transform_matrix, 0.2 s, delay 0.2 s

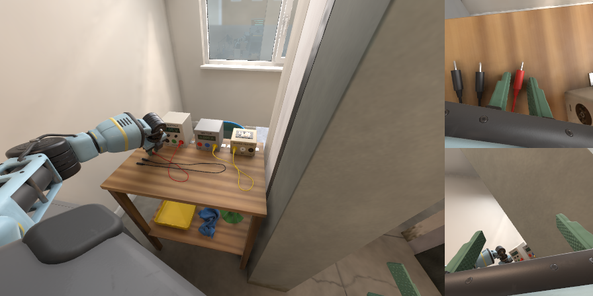R 351 -165 202, 69 55 47, 72 -56 -41, 110. L 538 621 15, 3 44 -90, 100 -7 0, 26. Base. Head 28 39. Camera 196 40 504, 69 36 -63, 47 -88 0
right matrix: -0.037 0.724 0.689 0.351 -0.620 -0.557 0.553 -0.165 0.783 -0.407 0.470 0.202; gripper: 0.110
left matrix: 0.062 0.998 0.029 0.538 0.894 -0.068 0.443 0.621 0.444 -0.001 -0.896 0.015; gripper: 0.026
base: 0.000 0.000 0.000
head: 0.487 0.682

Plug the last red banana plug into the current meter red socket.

right matrix: -0.037 0.724 0.688 0.352 -0.620 -0.557 0.553 -0.165 0.783 -0.407 0.470 0.202
left matrix: 0.064 0.998 0.024 0.539 0.895 -0.068 0.441 0.621 0.441 -0.007 -0.897 0.012; gripper: 0.000
